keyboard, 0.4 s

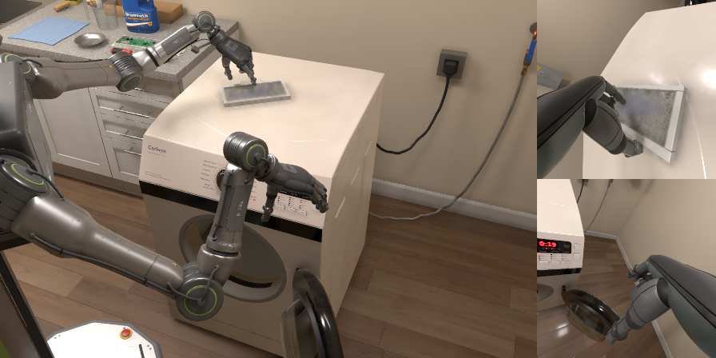R 31 869 968, 0 100 0, 93 0 37, 114, tips 18 -13 147, 25 124 148, 5 125 149, -15 125 145, -33 123 122. L -126 931 1759, 15 96 22, -86 2 51, 60, tips 18 -3 148, 18 -109 149, 7 -52 88, -12 -48 79, -26 -46 70. Camera 1967, -2 62 78, 100 3 0

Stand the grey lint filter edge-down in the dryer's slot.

L> d27 f2 w26 k2 q16 j1 x1
